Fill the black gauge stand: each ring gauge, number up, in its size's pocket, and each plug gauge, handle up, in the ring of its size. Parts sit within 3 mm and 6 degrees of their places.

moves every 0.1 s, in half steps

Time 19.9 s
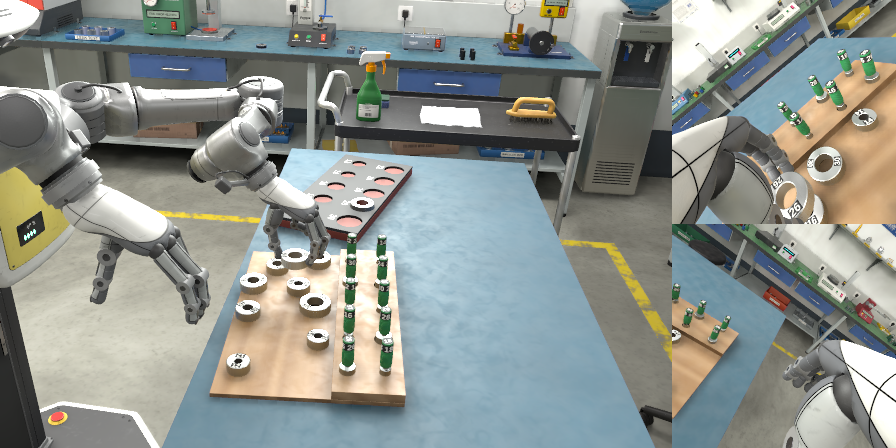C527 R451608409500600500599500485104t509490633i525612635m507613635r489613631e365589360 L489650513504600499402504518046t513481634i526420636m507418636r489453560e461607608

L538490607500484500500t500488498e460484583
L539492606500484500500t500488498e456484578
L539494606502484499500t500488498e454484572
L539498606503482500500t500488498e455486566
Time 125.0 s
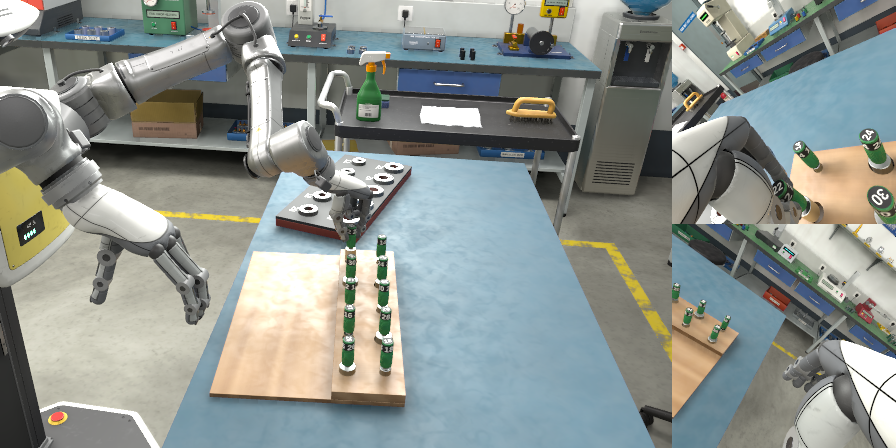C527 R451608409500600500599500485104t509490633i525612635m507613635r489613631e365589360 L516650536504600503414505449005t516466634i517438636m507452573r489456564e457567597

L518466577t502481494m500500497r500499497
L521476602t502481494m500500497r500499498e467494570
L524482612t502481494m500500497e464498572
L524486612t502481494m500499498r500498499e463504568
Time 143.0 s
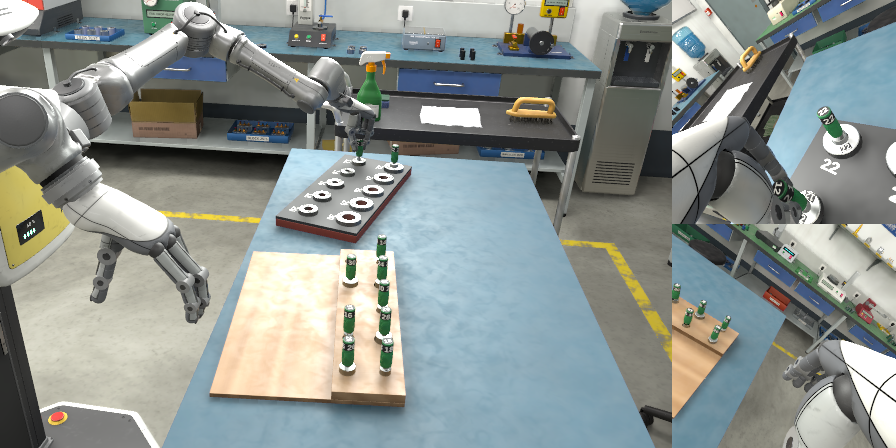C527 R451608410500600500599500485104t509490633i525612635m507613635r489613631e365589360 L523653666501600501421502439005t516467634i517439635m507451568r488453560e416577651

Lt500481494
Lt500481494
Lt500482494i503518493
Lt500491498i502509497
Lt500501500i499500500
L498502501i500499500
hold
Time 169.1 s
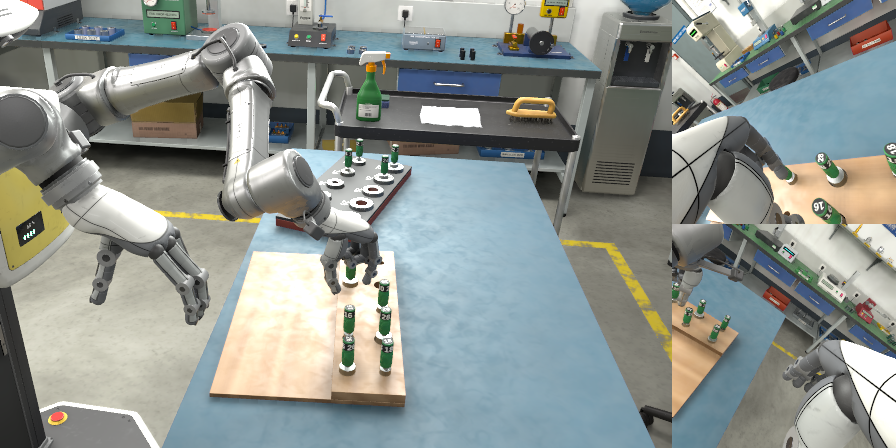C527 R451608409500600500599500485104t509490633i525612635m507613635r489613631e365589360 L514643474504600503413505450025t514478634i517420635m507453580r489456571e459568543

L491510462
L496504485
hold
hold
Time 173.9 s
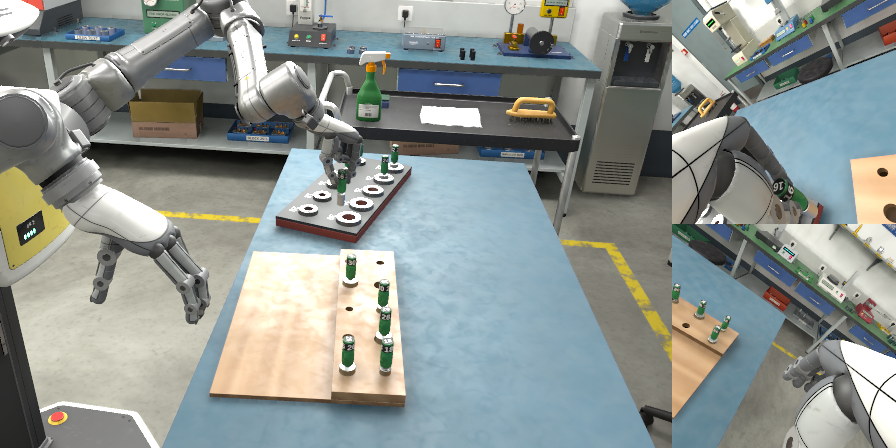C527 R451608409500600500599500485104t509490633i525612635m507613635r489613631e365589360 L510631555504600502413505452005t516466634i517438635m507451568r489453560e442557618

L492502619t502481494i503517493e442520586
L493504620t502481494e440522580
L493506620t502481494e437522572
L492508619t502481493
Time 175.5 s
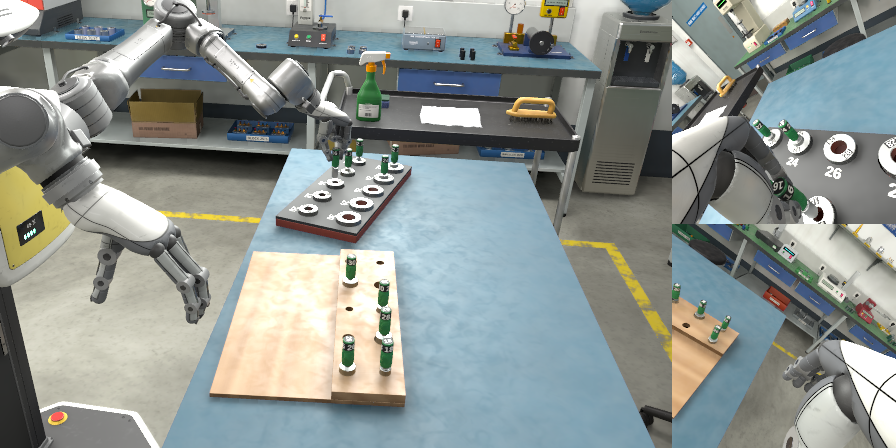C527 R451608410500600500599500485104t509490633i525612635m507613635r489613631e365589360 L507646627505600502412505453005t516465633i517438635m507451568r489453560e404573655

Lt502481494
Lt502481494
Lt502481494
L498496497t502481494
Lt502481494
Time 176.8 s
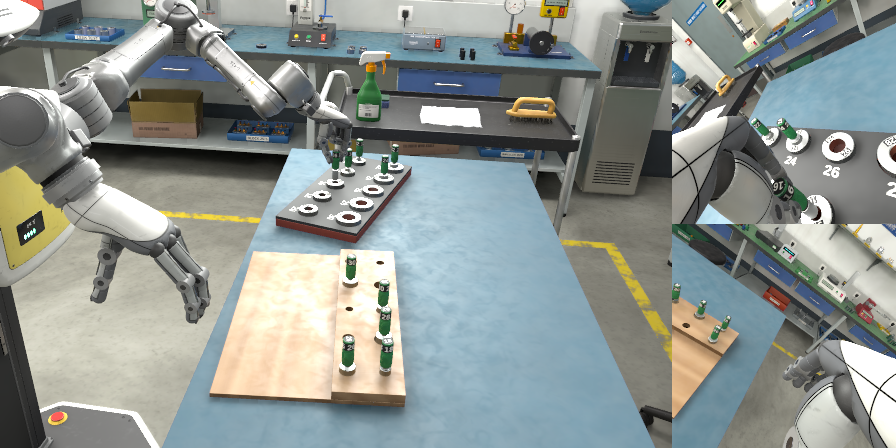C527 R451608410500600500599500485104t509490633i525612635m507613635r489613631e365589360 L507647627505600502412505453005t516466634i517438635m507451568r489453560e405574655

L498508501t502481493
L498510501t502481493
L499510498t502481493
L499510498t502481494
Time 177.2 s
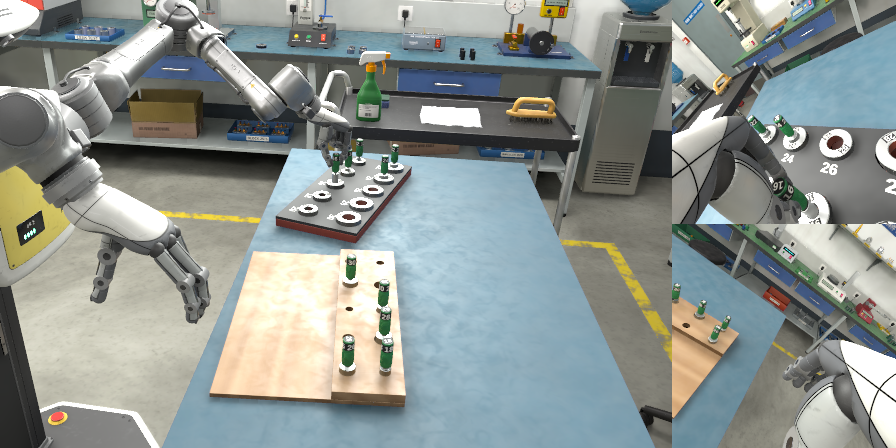C527 R451608410500600500599500485104t509490633i525612635m507613635r489613631e365589360 L507650627505600501412505453005t516465633i517438635m507451568r489453560e405574655

L497510500t502481494
L497510500t502481494
L498510501t502481494
L500512500t502481494
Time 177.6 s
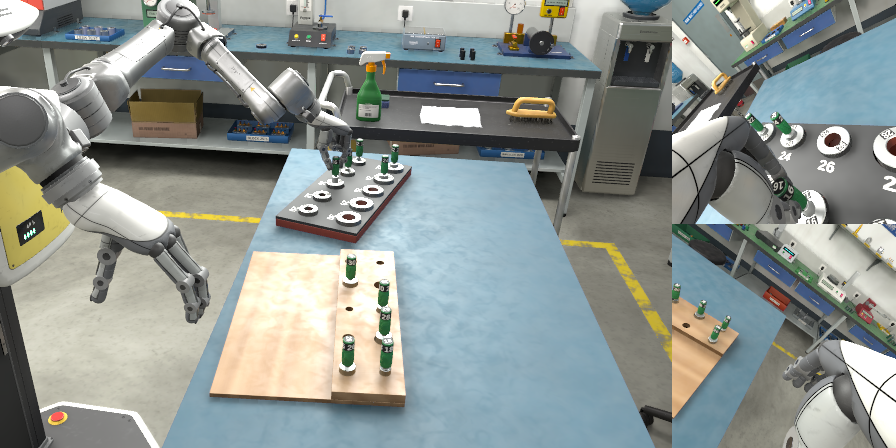C527 R451608410500600500599500485104t509490633i525612635m507613635r489613631e365589360 L507652627505600501412505453005t516466634i517438635m507451568r489453560e406575655

L500512500t502481494
L498512501t502481494
L498508501t502481494
Lt502481494
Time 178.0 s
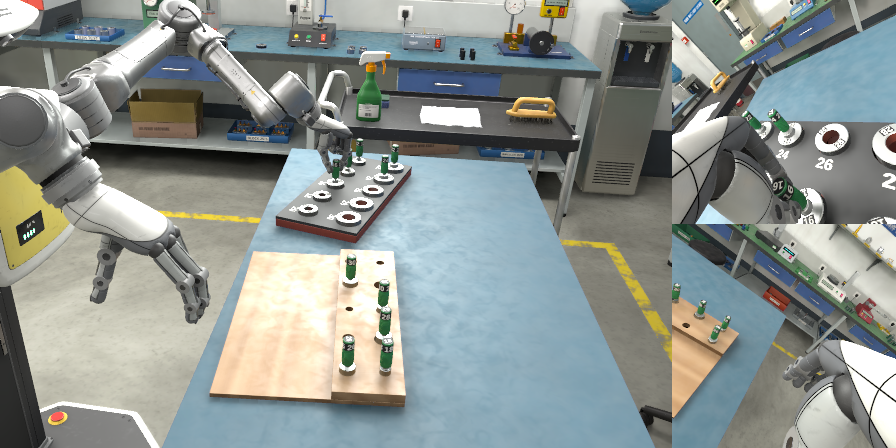C527 R451608409500600500599500485104t509490633i525612635m507613635r489613631e365589360 L507653627505600501412505453005t516466634i517438635m507451568r489453560e407575655

L498506501t502481494
Lt502481494
Lt502481494
Lt501490497i501509497
L498504501t500501500i500501500
Li500499500
hold
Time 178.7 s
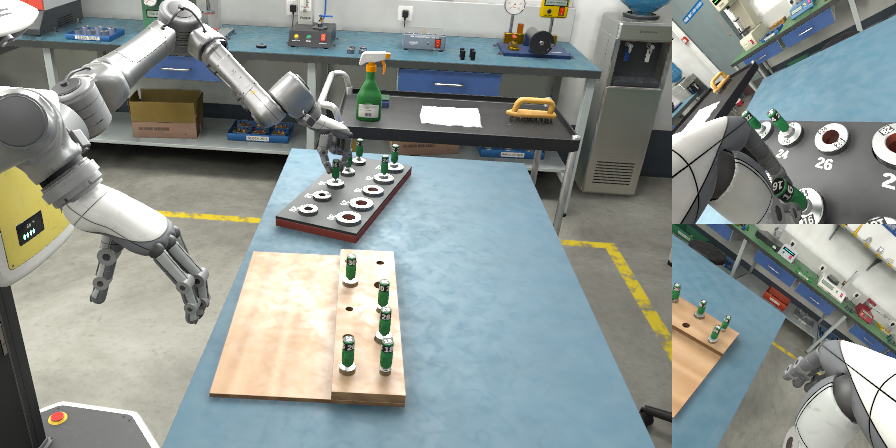C527 R451608409500600500599500485104t509490633i525612635m507613635r489613631e365589360 L507654627505600501412505453007t516468634i517437635m507451568r489453560e407575655

L498492501t500500499i500499500
L497474500t500501500i500499500
L497460500t499504500i499495500m500500501
L497456500t499508500i499489500m500499504r500502505
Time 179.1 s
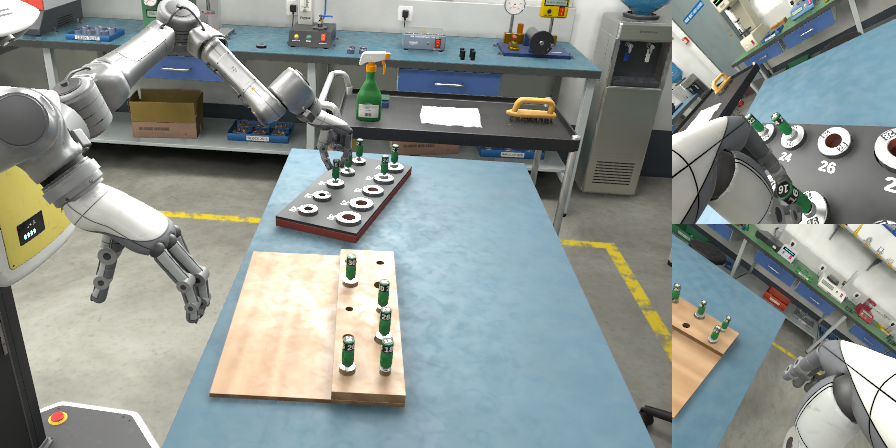C527 R451608410500600500599500485104t509490633i525612635m507613635r489613631e365589360 L507650627505600501412505453010t515469634i517435635m507451568r489453560e405575655

L499458486t498510500i499487500m500502507
L500462463i500490500m500504506r500501506
L502468433t500503500i500495500m500501506r500501506
L503476408m500500505e552476469
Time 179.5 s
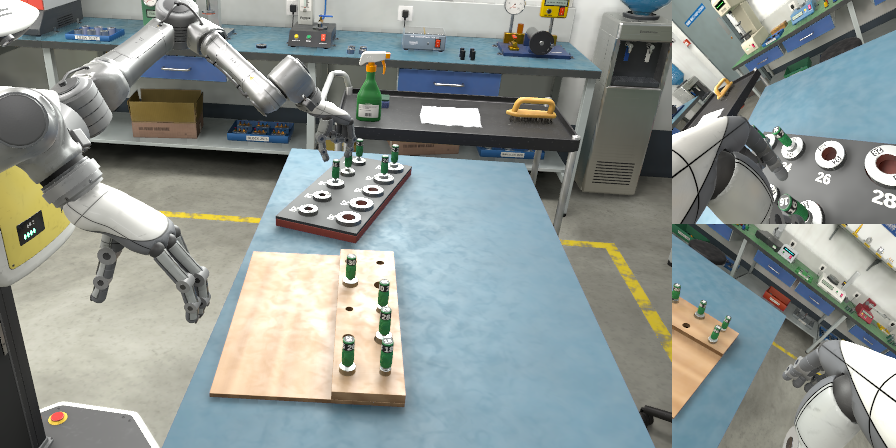C527 R451608410500600500599500485104t509490633i525612635m507613635r489613631e365589360 L507643620505600501412505453025t514479634i516421635m507454576r489455568e407573654

L503484390r500501503
L501488384m500500502r500501502
L502494386501498502500t500499501
L504496385e579474438
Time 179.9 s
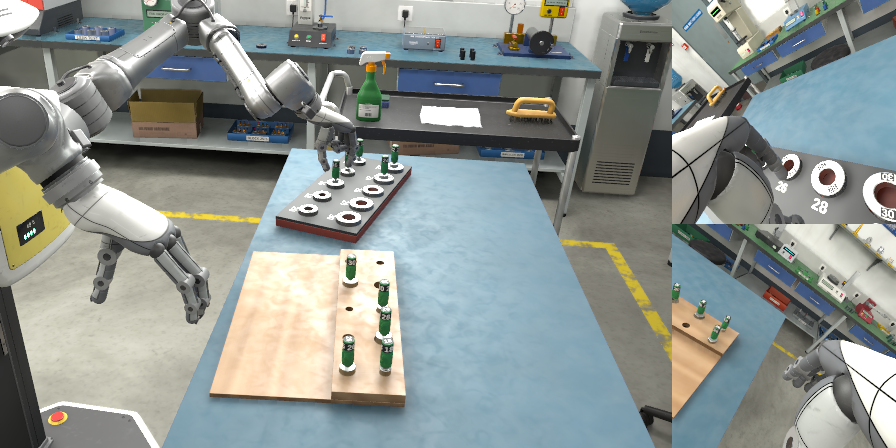C527 R451608409500600500599500485104t509490633i525612635m507613635r489613631e365589360 L508640596505600502412505453025t514478634i516421635m507453580r489457571e420568645

L502498386e575476434
L502496386e573480430
L502498386e571482424
L502498386e570484417
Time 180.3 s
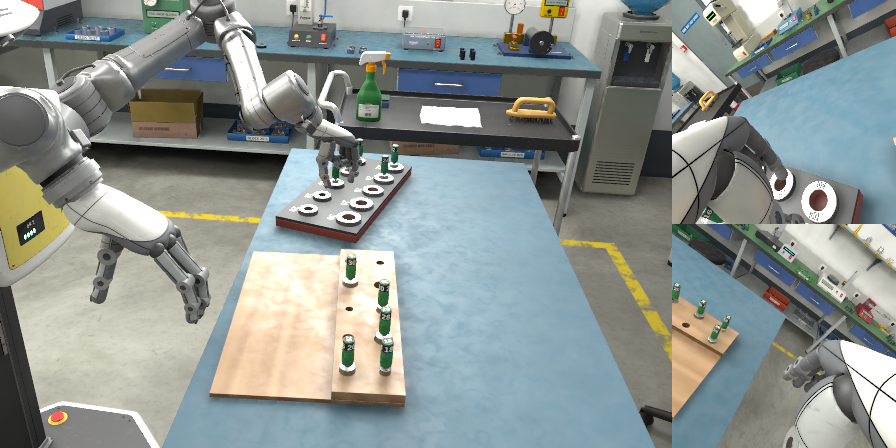C527 R451608409500600500599500485104t509490633i525612635m507613635r489613631e365589360 L509640572504600502412505452024t514478634i516421635m507453580r489457571e435563630

L502498386e565486414
L504498385e562488409
L503498388e558492404
L503498388e553494400
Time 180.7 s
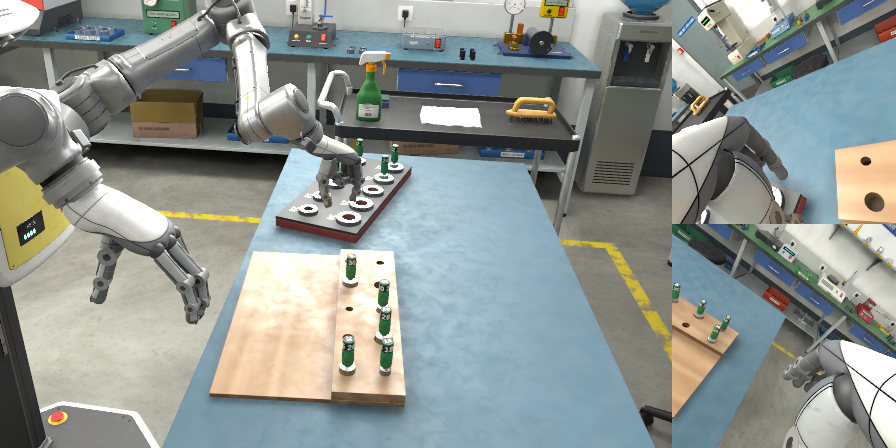C527 R451608409500600500599500485104t509490633i525612635m507613635r489613631e365589360 L510640548504600502412505452024t514478634i516421635m507453580r489457571e448560612

L502498389e547498400
L503498388e542502396
L503498388e535504394
L503500388499500498500e530506393
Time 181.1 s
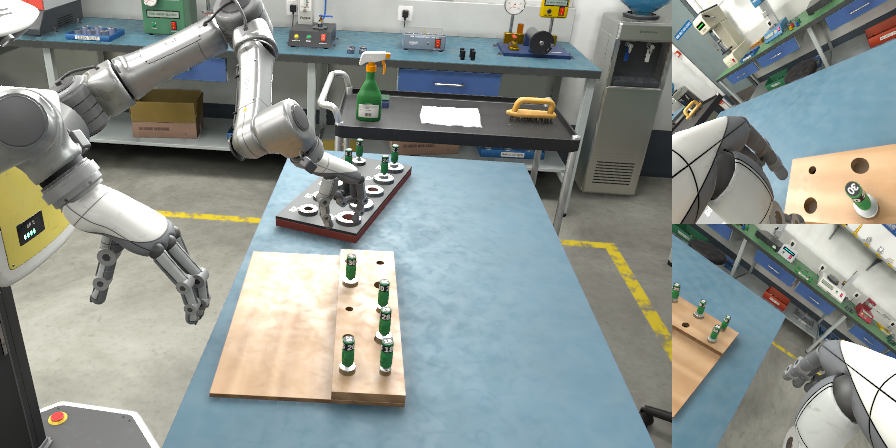C527 R451608409500600500599500485104t509490633i525612635m507613635r489613631e365589360 L510640524504600502412505452024t514478634i516421635m507453580r489457571e456560590

L502500389
L502498389
L502500389500500500500
L502500389e508520387
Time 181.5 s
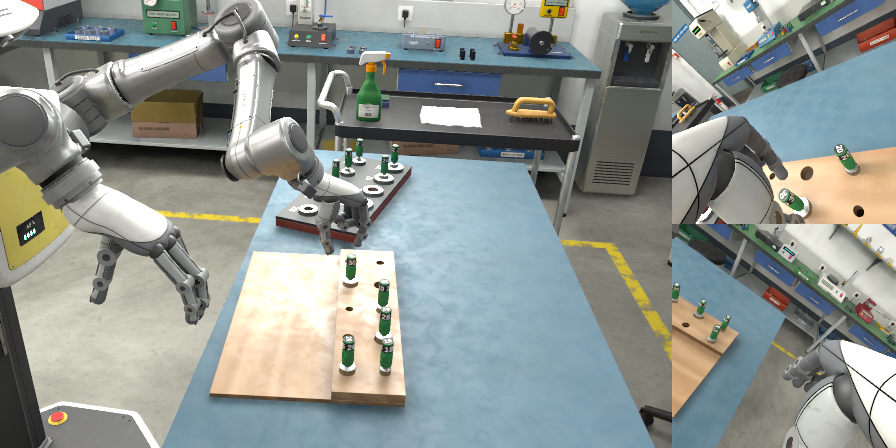C527 R451608409500600500599500485104t509490633i525612635m507613635r489613631e365589360 L511640503504600502412505452024t514478634i516421635m507453580r489457571e460562568

L502500389e500520387
L503500388499500498500e495526386
L503502388
L503504390
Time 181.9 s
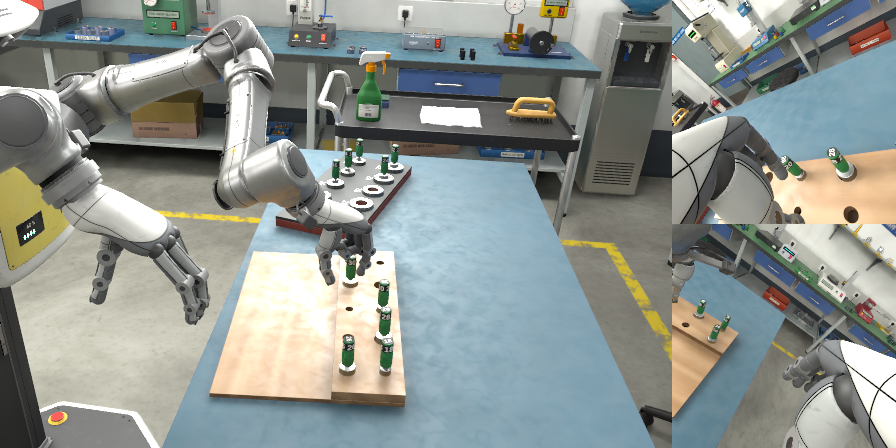C527 R451608409500600500599500485104t509490633i525612635m507613635r489613631e365589360 L512641479503600503413504452024t514478634i516421635m507453580r489457571e459567545

L503504390
L502506393e468550384
L502510409e464550395
L501512432
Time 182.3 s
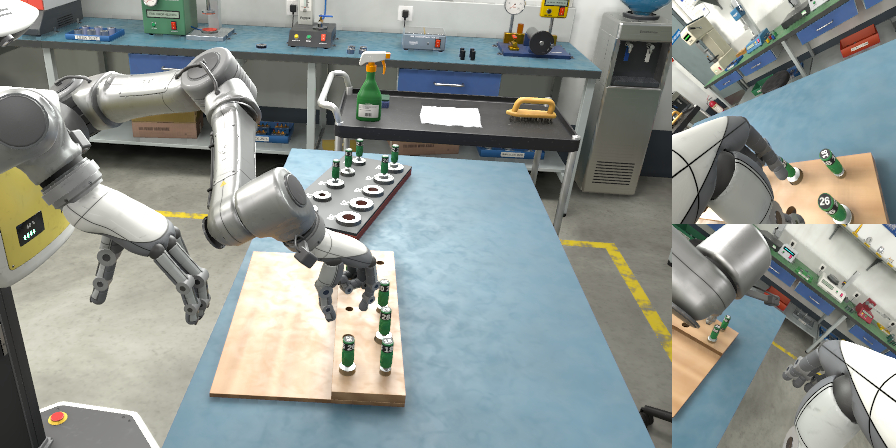C527 R451608409500600500599500485104t509490633i525612635m507613635r489613631e365589360 L512643456503600503413504452024t514478634i516421635m507453580r489457571e452577522

L501510462
L500504487
L500500503
hold
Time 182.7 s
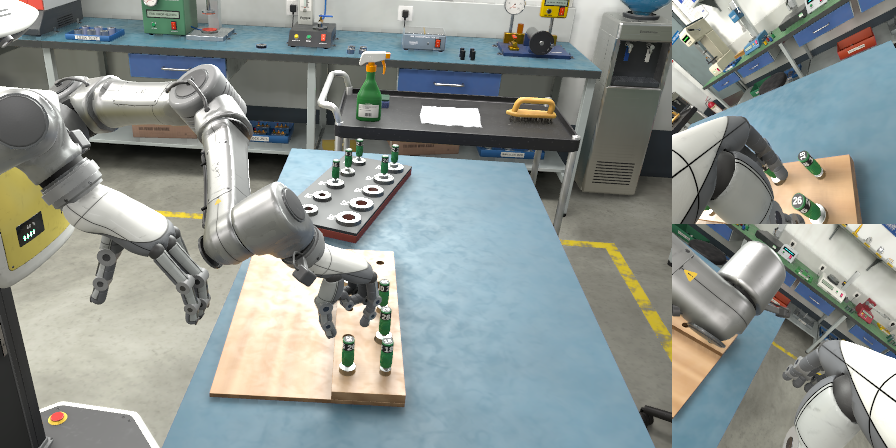C527 R451608409500600500599500485104t509490633i525612635m507613635r489613631e366589360 L512645448504600503413505452024t514478634i516421635m507453580r489457571e450581516

hold
hold
hold
L499498506
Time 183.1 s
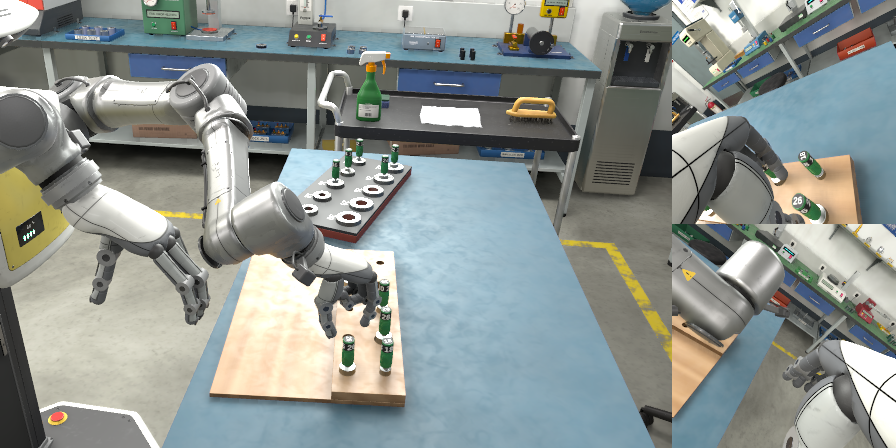C527 R451608409500600500599500485104t509490633i525612635m507613635r489613631e365589360 L512645448504600503413505452024t514478634i516421635m507453580r489457571e450581517

L499498506500498500500
hold
hold
L497512502t501497500i500501500
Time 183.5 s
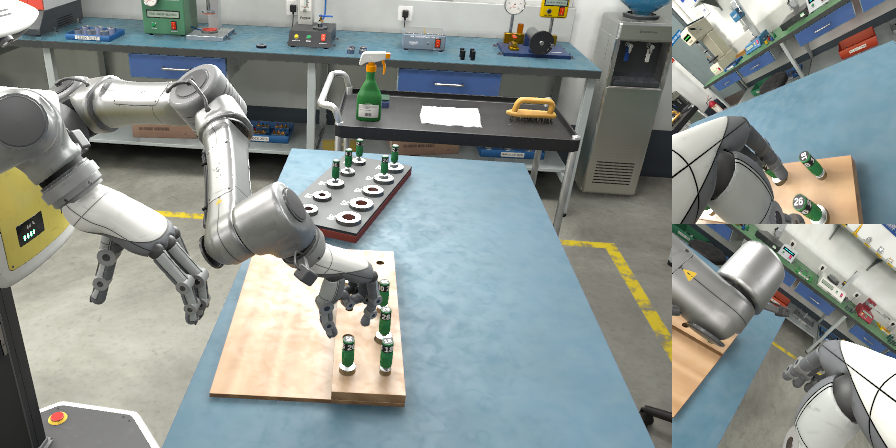C527 R451608409500600500599500485104t509490633i525612635m507613635r489613631e365589360 L513645449504600503413505451024t514478634i516421635m507453580r489457571e450581516

L496526505t501494500i500505500
L496534505
L498532504t501495500i500505500
L498532504t501495500i500505500
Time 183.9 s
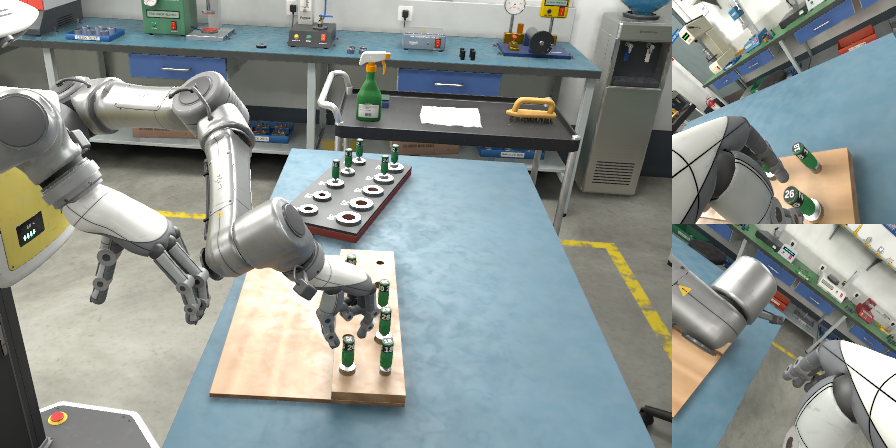C527 R451608409500600500599500485104t509490633i525612635m507613635r489613631e365589360 L512651449504600503413505451016t515472634i516426635m507453580r489457571e451584516

L498528504t501495500i500505500
L498520504t501495500i500505500
L498512504t501495500i500505500
L498506504t501495500i500505500
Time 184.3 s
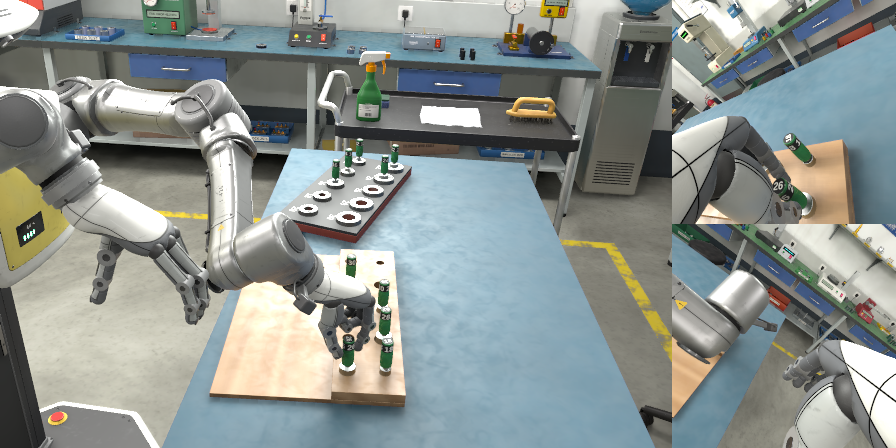C527 R451608409500600500599500485104t509490633i525612635m507613635r489613631e365589360 L513656449504600503413505451007t516465635i517432636m507453580r489457571e452587516

Lt500498500i500505500
L498498501i500502499
Lt501491497i502508497m500500499r500500499
Lt502483495i503515495m500500497r500500497
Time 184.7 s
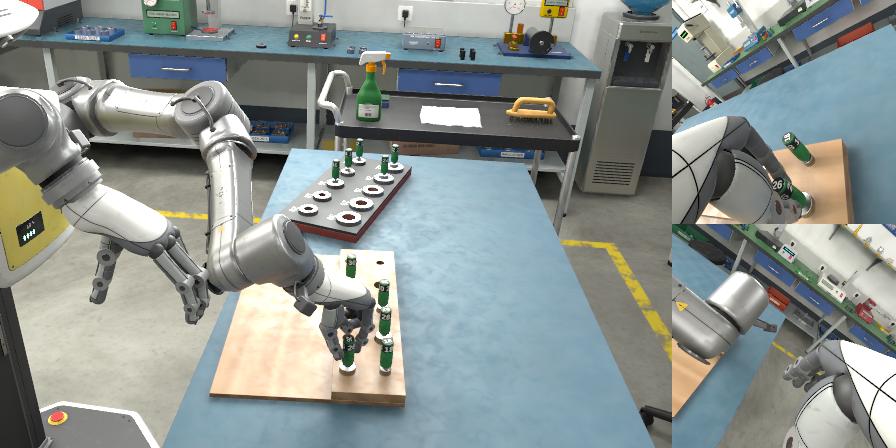C527 R451608409500600500599500485104t509490633i525612635m507613635r489613631e365589360 L513657449504600503413505451005t516465635i517434636m507453580r489457571e451588516

Lt502479492i503519493
Lt502480493m500500496r500500497
Lt502480493i503519493m500500497r500500497
Lt502480493m500500497r500500497
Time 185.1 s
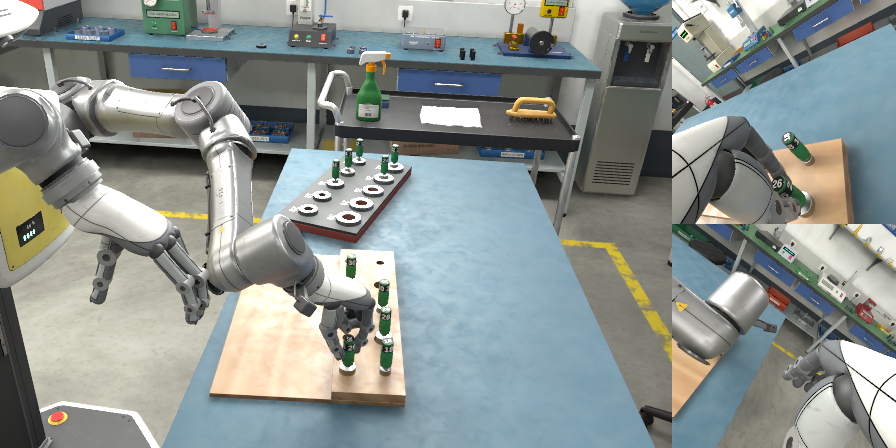C527 R451608409500600500599500485104t509490633i525612635m507613635r489613631e365589360 L513657449504600503413505451003t516463634i517435635m507453575r489457567e451588516

Lt502480493m500500497r500500497
Lt502480493m500500497r500499497
Lt502480493m500500497r500499497
Lt502480493m500500497r500499497
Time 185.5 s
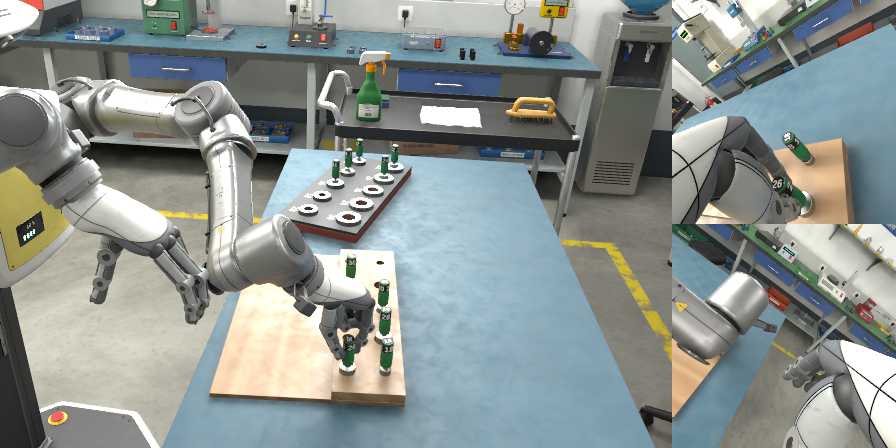C527 R451608409500600500599500485104t509490633i525612635m507613635r489613631e365589360 L513657449504600503413505451003t516463634i517435635m507453572r489456563e451588516

Lt502480493m500500497r500499498
L497494502t502480493m500499497
L497482502t502480493r500499499
L498466504t502480493r500498499e494482495
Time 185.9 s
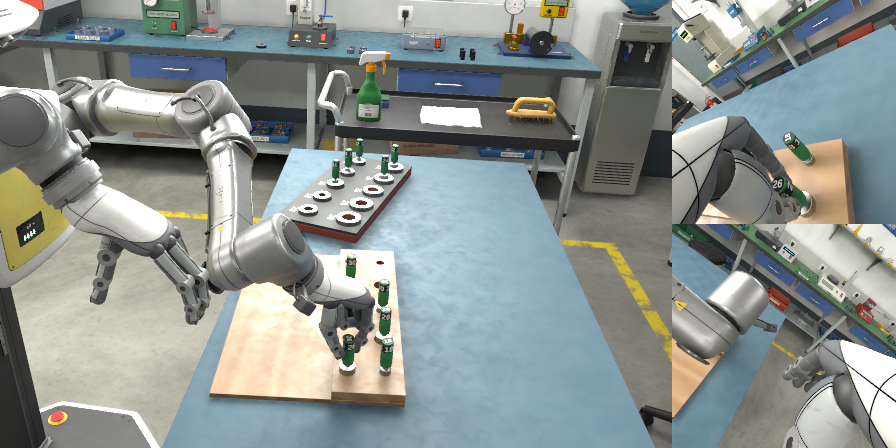C527 R451608409500600500599500485104t509490633i525612635m507613635r489613631e365589360 L512656449504600503413505451003t516463634i517435635m507452568r489455561e451587516

L499448508t502480493
L499438518t502480493
L501434544t502480493
L505432574500502500500t502480493
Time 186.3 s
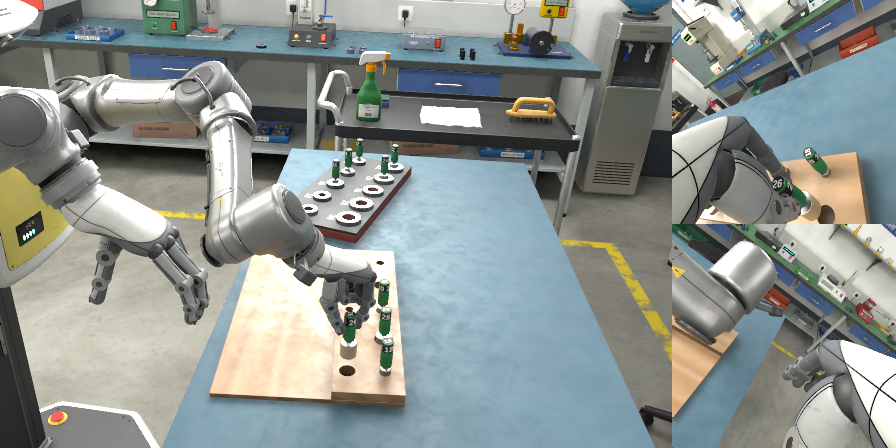C527 R451608409500600500599500485104t509490633i525612635m507613635r489613631e365589360 L513646451504600503413505451003t516463634i517435635m507452568r489453560e452578521

L509440598t502480493e525436594
L508454611t502480493e523444600
L509466616t502480493e520456603
L509474616t502480493e515466604
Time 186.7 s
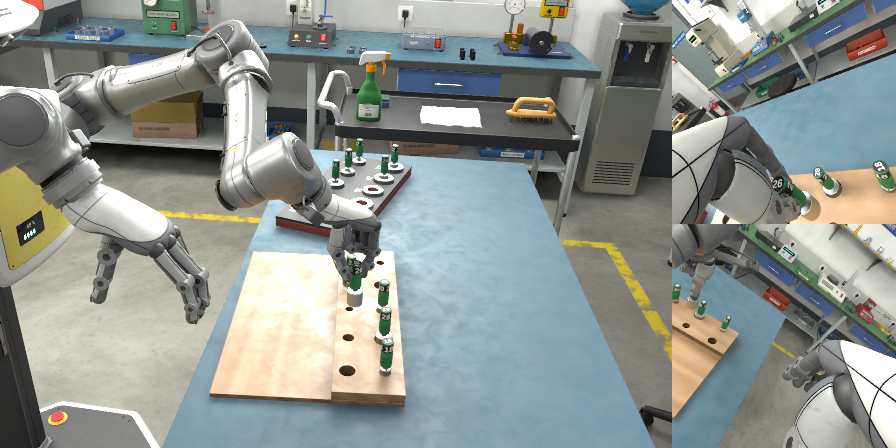C527 R451608409500600500599500485104t509490633i525612635m507613635r489613631e365589360 L515635474505600502412505452003t516463634i517435635m507452568r489453560e458566543

L510480617t502480493e511474604
L510484620t502480493e505480606
L508488621t502480493e501484604
L510490620500502500500t502480493e494486602
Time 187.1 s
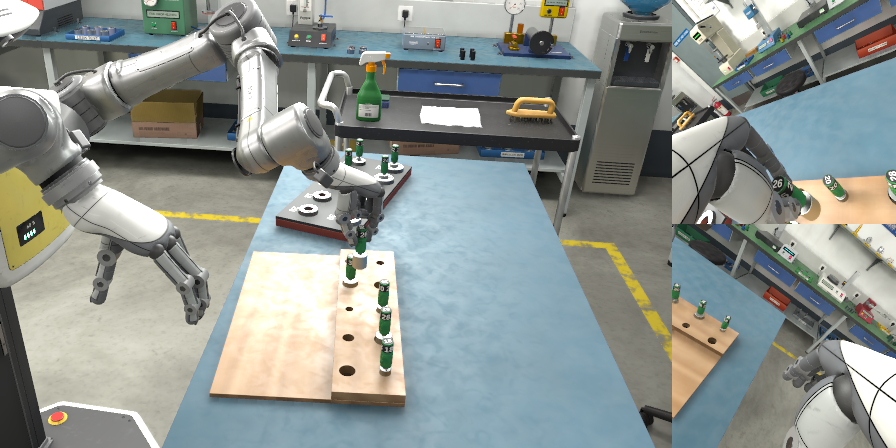C527 R451608409500600500599500485104t509490633i525612635m507613635r489613631e365589360 L517632495505600502412505452003t516463634i517435635m507452568r489453560e459560566

L510492620t503480493e490490600
L509494618t503480493e486496598
L509494618501500502500t503480493e484500595
L509496618t503480493e480504593
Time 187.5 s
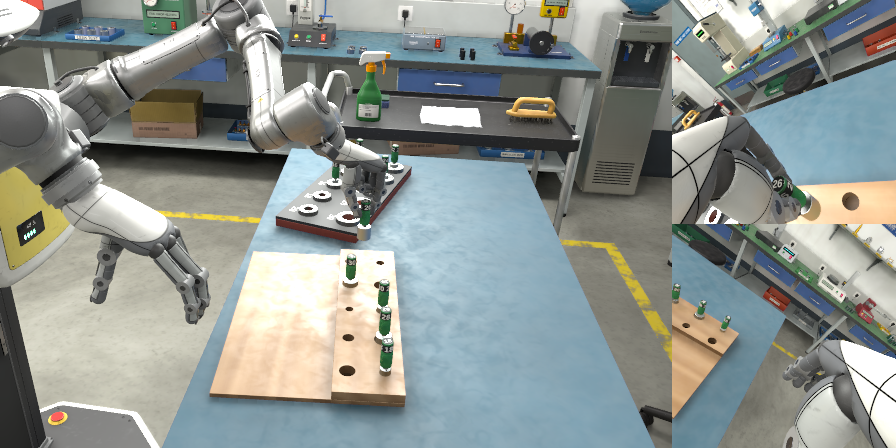C527 R451608409500600500599500485104t509490633i525612635m507613635r489613631e365589360 L520631522505600502412505453003t516463634i517435635m507452568r489453560e456558588

L509496618t503480493e476506591
L510498617t503480493e470508587
L512498619t503480493e466510585
L509500618t503480493e464512582
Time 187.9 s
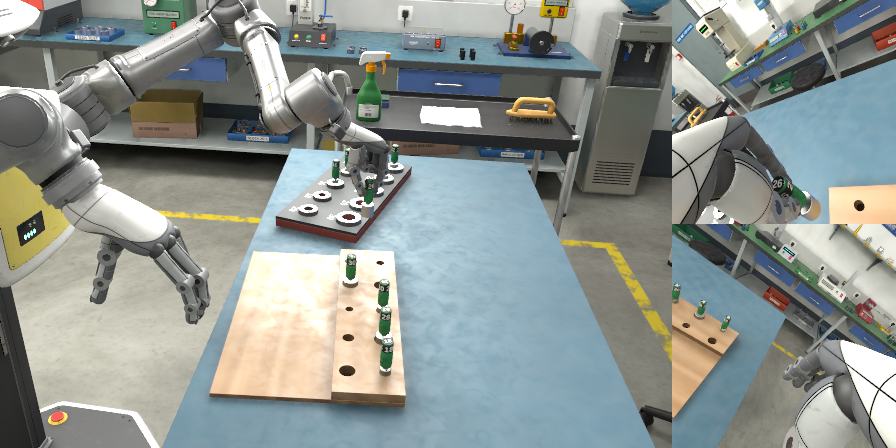C527 R451608409500600500599500485104t509490633i525612635m507613635r489613631e365589360 L523631544505600502412505453003t516463634i517435635m507452568r489453560e449559607

L509500618500502500500t503480493e462514579
L509502618t503480493e461516574
L510504617t503480493e459518568
L510506617t503480493e460520563
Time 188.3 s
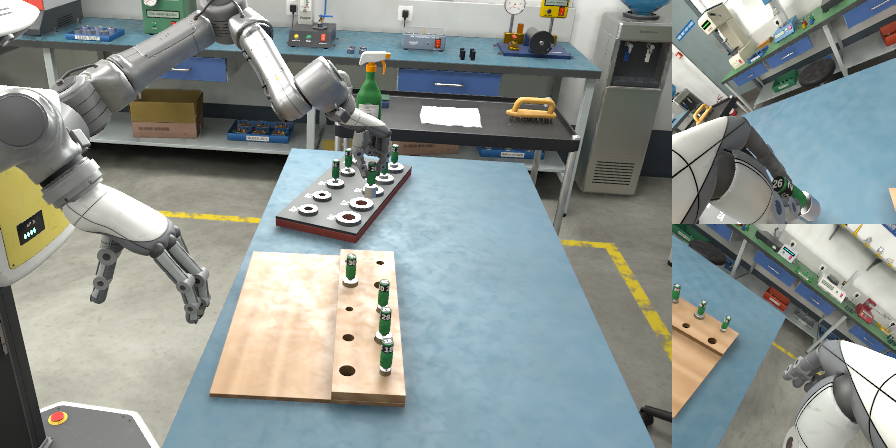C527 R451608409500600500599500485104t509490633i525612635m507613635r489613631e365589360 L526631571504600502411505454003t516463634i517435635m507452568r489453560e441562624

L509508618e459520558
L509510618e460518553
L509514616e462520546
L510520613e467522540
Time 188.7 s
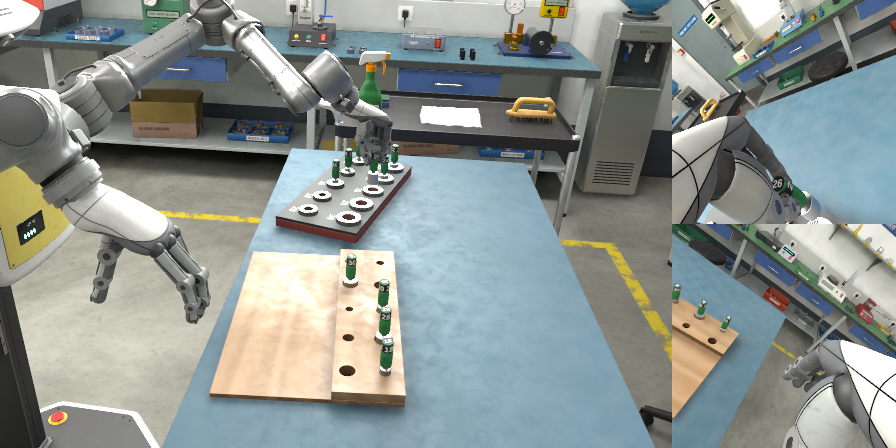C527 R451608410500600500599500485104t509490633i525612635m507613635r489613631e365589360 L528634596504600502411505454003t516463634i517435635m507452568r489453560e432566636

L508530607502502499500e472526536
L506538598e479526528
L506542571e490522517
L503538540
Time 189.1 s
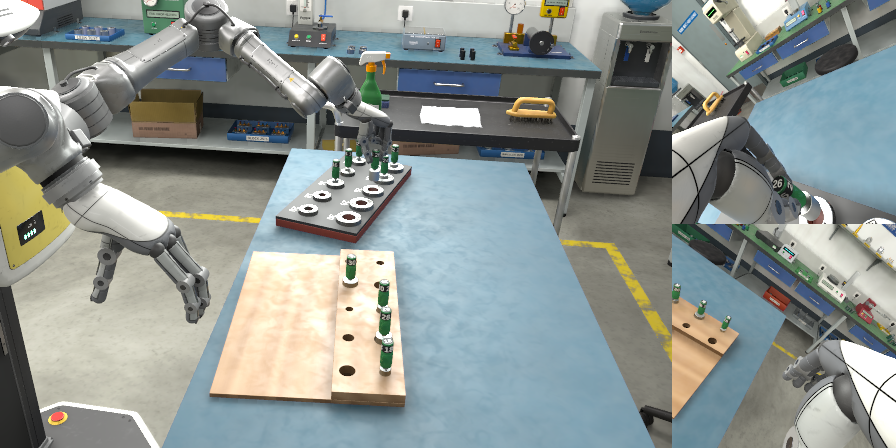C527 R451608410500600500599500485104t509490633i525612635m507613635r489613631e365589360 L530642615504600503411505455003t516463634i517435635m507452568r489453560e426571642

L498522514
L497508502
hold
hold
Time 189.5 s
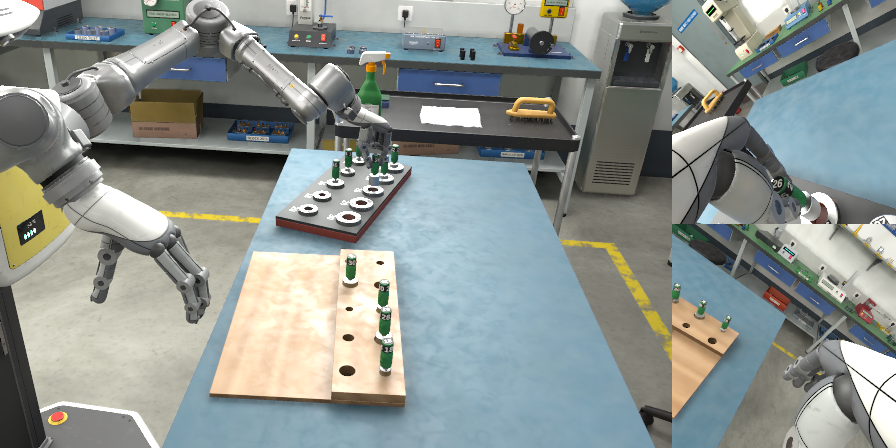C527 R451608410500600500599500485104t509490633i525612635m507613635r489613631e365589360 L530645617505600503411505455003t516463634i517435635m507452568r489453560e426573643

hold
hold
hold
L498496497
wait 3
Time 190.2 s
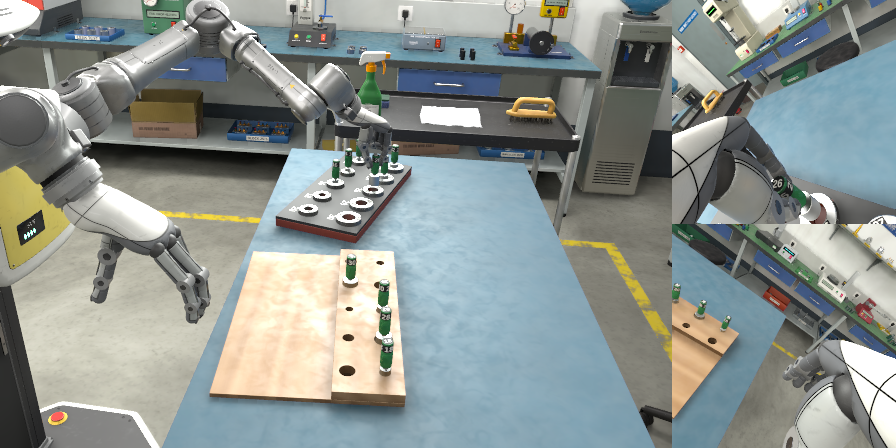C527 R451608410500600500599500485104t509490633i525612635m507613635r489613631e365589360 L531645617505600503411505455003t516463634i517435635m507452568r489453560e427572643

L497500500
L496504501
L494508499497500500500
L494508499
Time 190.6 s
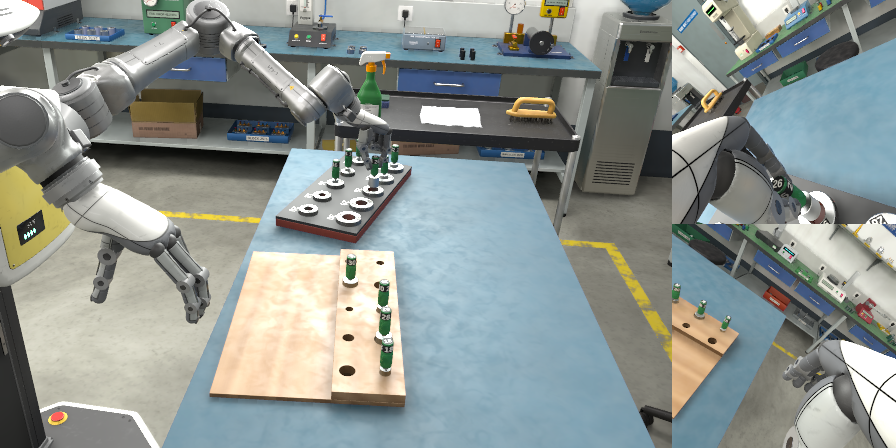C527 R451608410500600500599500485104t509490633i525612635m507613635r489613631e365589360 L530647617505600502411505455003t516463634i517435635m507452568r489453560e426573643

L497508500
L498508501
L497508500
L497508500
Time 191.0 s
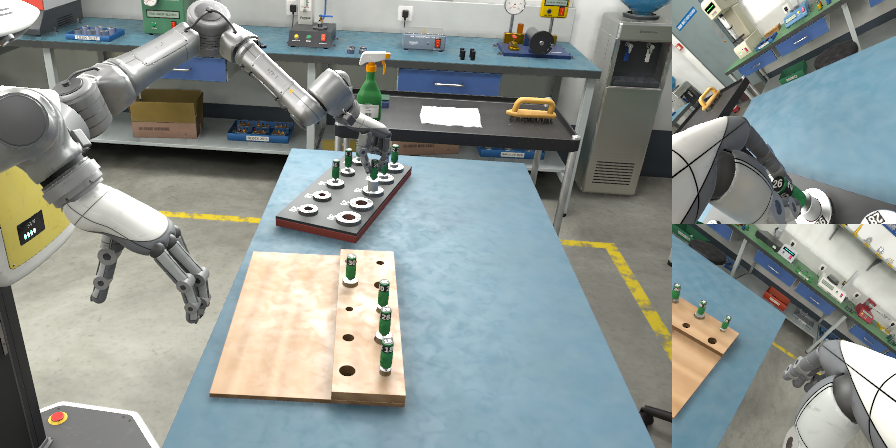C527 R451608410500600500599500485104t509490633i525612635m507613635r489613631e365589360 L530649617505600502411505455003t516463634i517435635m507452568r489453560e427574643

L497508500
L497510500
L497512500
L498512501
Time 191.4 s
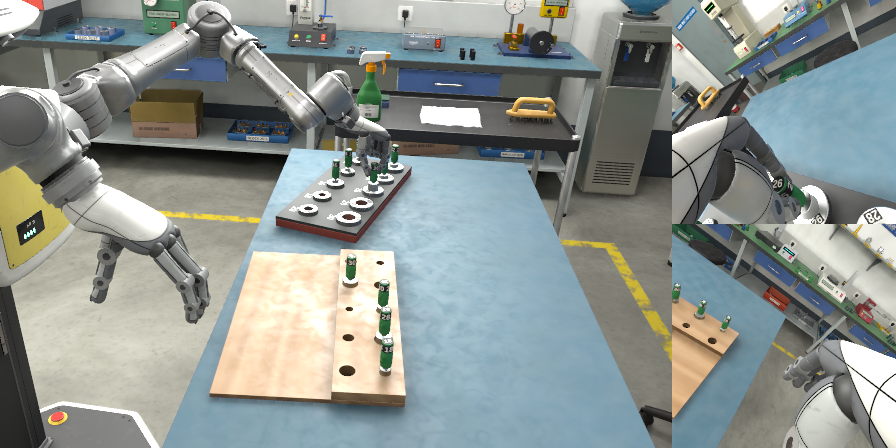C527 R451608410500600500599500485104t509490633i525612635m507613635r489613631e365589360 L530651617505600502411505455003t516463634i517435635m507452568r489453560e427575643

L498512501
L498514501
L498514501
hold
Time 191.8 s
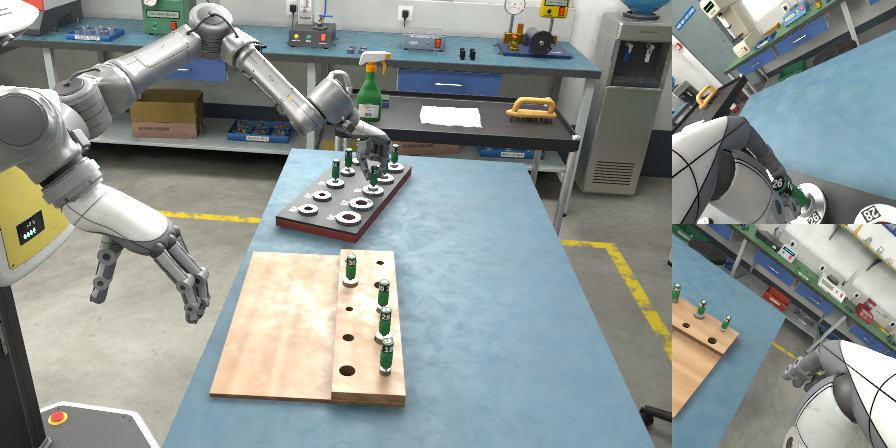C527 R451608409500600500599500485104t509490633i525612635m507613635r489613631e365589360 L530653617505600502411505455003t516463634i517435635m507452568r489453560e428576643

hold
Lt503486496i502514496
L497502500t501496499i501504499
Lt500501500i500499500
L498500501
L498486501t500501500
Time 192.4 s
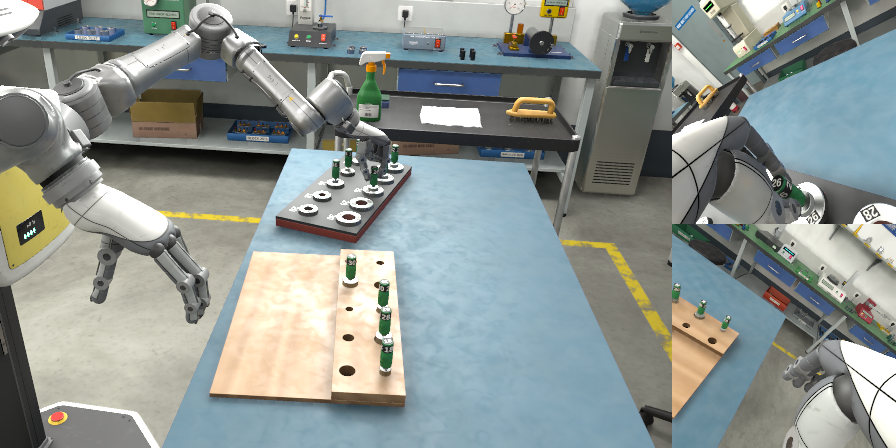C527 R451608410500600500599500485104t509490633i525612635m507613635r489613631e365589360 L530654617505600502411505455006t516464634i517432636m507452568r489453560e428576643

L498468501t500501500i500500499
L497456500t500503500i500497500
L496456495500502500500t499508499i500493500m500500502r500502503e496480495
L498458474500506500500t498510499i499490500m500501506r500501505
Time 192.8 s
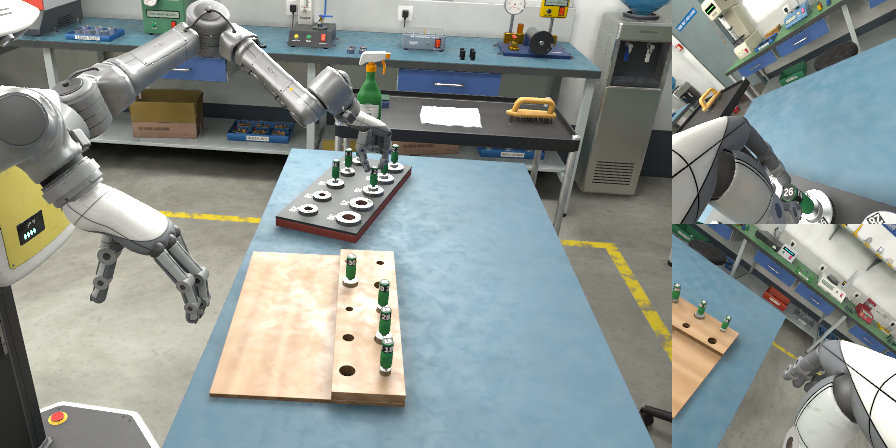C527 R451608410500600500599500485104t509490633i525612635m507613635r489613631e365589360 L530648617505600502411505455009t516467634i517431635m507452568r489453560e426573643

L498464447500508500500t498510500i499491500m499500508r500501506
L498472417500512500500i499495500m499500507r500501506
L498480394500516500500m500500506r500501505
L498488387500518500500m500500502r500502504e540486460
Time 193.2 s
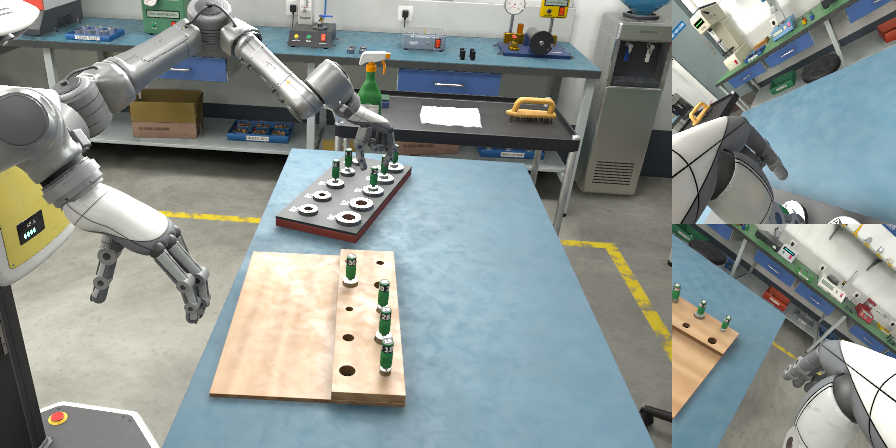C527 R451608410500600500599500485104t509490633i525612635m507613635r489613631e365589360 L530641601505600501407505463025t514478634i516421635m507453577r489455569e430570639

L498492384500520500500m500500502e544486455
L498494384500520500500m500500502e544488452
L496498385500520500500e546494451
L496498385500520500500e546494448
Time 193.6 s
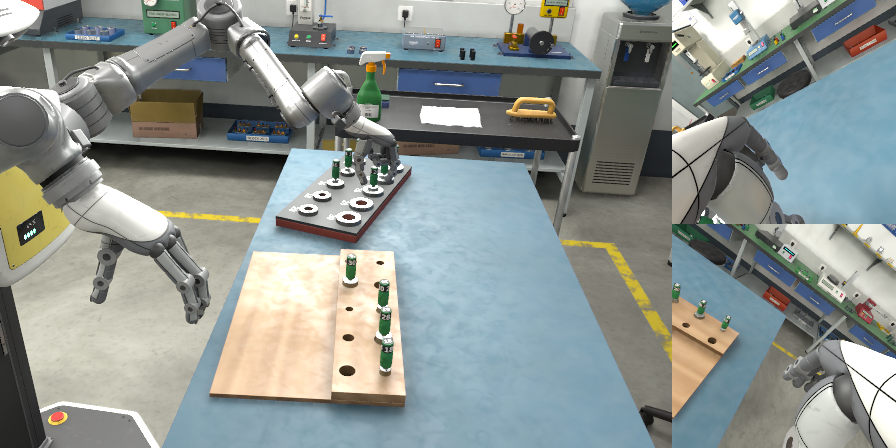C527 R451608409500600500599500485104t509490633i525612635m507613635r489613631e365589360 L530640577505600501403505476025t514478634i516421635m507453580r489457571e438568630

L496496385500520500500e546496445
L496498385500520500500e546496441
L498498387499518498500e543498438
L499498386497518500500e542500433
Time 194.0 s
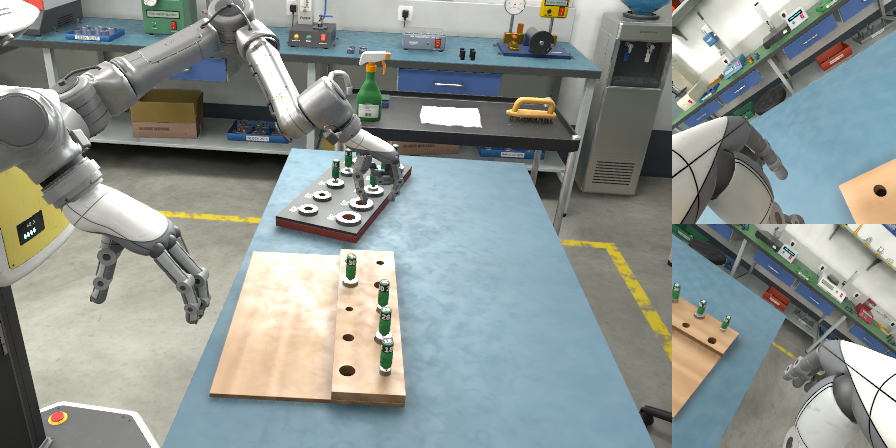C527 R451608409500600500599500485104t509490633i525612635m507613635r489613631e365589360 L529640552505600501401505490025t514478634i516421635m507453580r489457571e447566618

L498498387498520501500e541502432
L496498385500520500500e539500428
L496498385499520498500e538504427
L498500387499520498500e535506424
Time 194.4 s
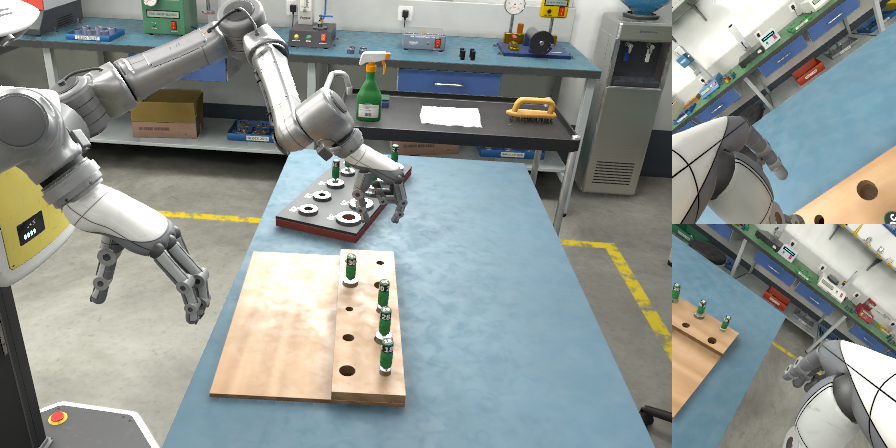C527 R451608409500600500599500485104t509490633i525612635m507613635r489613631e365589360 L529640528505600500400505504025t514478634i516421635m507453580r489457571e455566603

L499500388500520500500e531508422
L498498387500520500500e529510416
L496498385499520498500e525512416
L498500387497518500500e522514416
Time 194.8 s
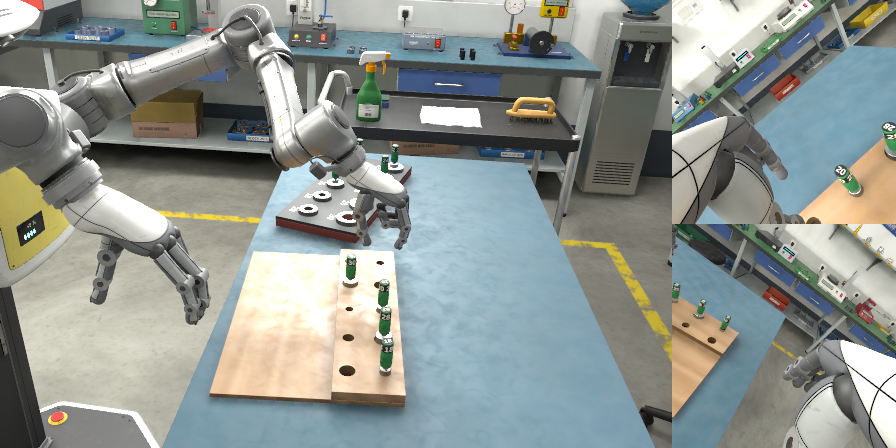C527 R451608409500600500599500485104t509490633i525612635m507613635r489613631e365589360 L528640504505600500402504519025t514478634i516421635m507453580r489457571e460567586

L498500387497518500500e520518413
L498500387499520498500e516520411
L496502388499520498500e510522407
L498502387499520498500e506526405
